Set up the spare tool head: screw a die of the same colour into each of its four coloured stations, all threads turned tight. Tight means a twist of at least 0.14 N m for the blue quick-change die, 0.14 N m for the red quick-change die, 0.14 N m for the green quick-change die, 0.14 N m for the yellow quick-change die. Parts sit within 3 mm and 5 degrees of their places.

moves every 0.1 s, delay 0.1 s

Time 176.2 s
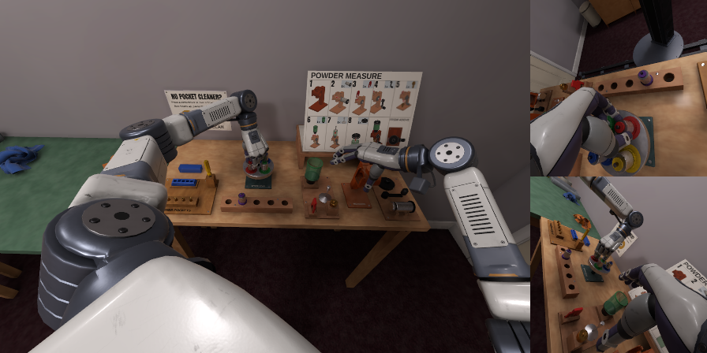C547 R562605356474594522429466562096t515488623i521606624m504606625r487607622l472604602e596592255 L489634398491598517451481585010t520470624i515436625m506455563r490457556l478459551e435574351 E542547

L500500500500507501500
L500500499500514501500
L500500499500518501500
L500500499500517500500t494469486
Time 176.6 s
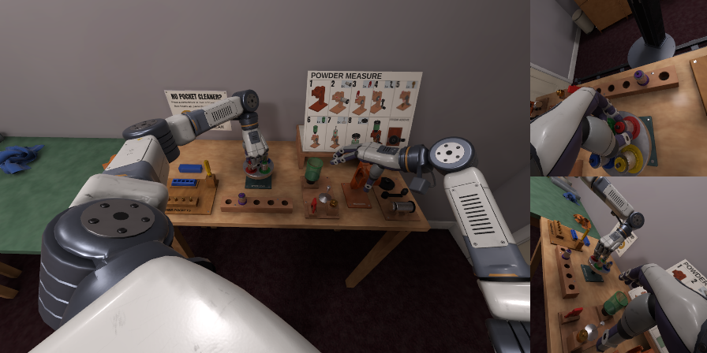C547 R562605356474594522429466562096t515488623i521606624m504606625r487607622l472604602e596592255 L489634398492598518461481590010t520470624i515436625m506455563r490457556l478459551e436574351 E542547

L500500499500511500500
hold
hold
L501500500500501501500t495476491i505525490
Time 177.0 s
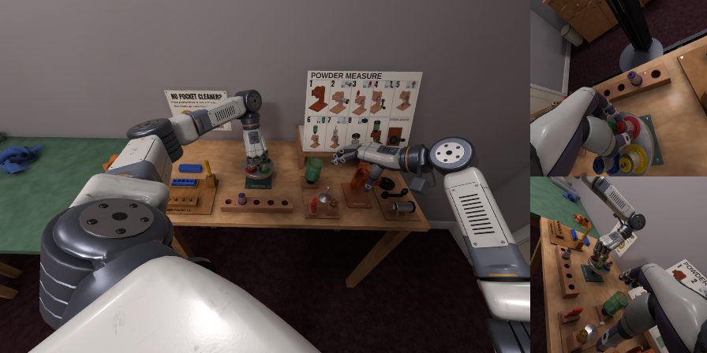C547 R562605356474594522429466562096t515488623i521606624m504606625r487607622l472604602e596592255 L489634398495598519473481594010t520470624i515436625m506455563r490457556l478459551e438575351 E542547

L500498500t498492498i502509498
L499494499498500500500t500501500i499499500
L498488499496499498500t500503500i496497500
L496480499496496497500t501504500i498495500e494491501
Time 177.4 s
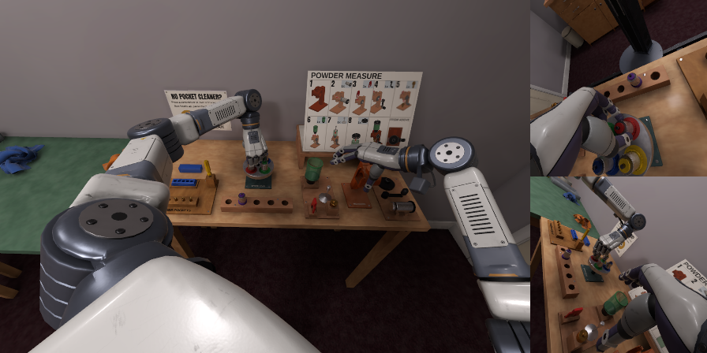C547 R562605356474594522429466562096t515488623i521606624m504606625r487607622l472604602e596592255 L488633398495599516473483595012t520472624i517434625m506455563r490457556l478459551e439574352 E542547

L490477498496492498500t497507500i498492500m500501505r500500503l500501501e487488499
L480474503496484498500t496506500i499495500m500502507r500501504l501502505
L469472510494477496500t496504500m500501509r500502507l500501504
L459467516492471494500t497501500m500500506r500501504l500501503
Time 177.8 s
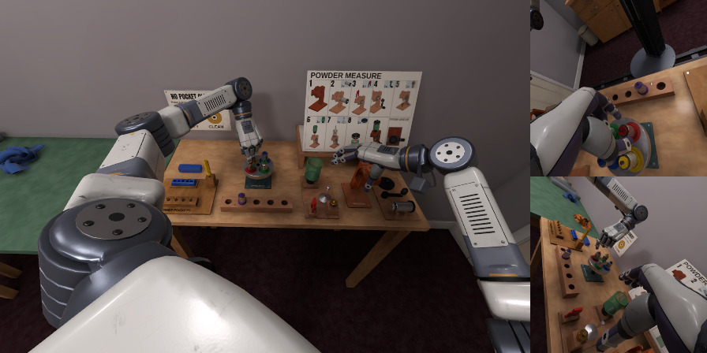C546 R562605356474594522429466562096t515488623i521606624m504606625r487607622l472604602e596592255 L483623398497599510458489590021t517478624i515428625m506457568r490458559l478460554e434570352 E542547

L454465516491468493500m500499504r500499503l500500502
L456466514492469494500r500500502
L462471511493473495500m500500502l501500502
L473479508495480496500r500500502
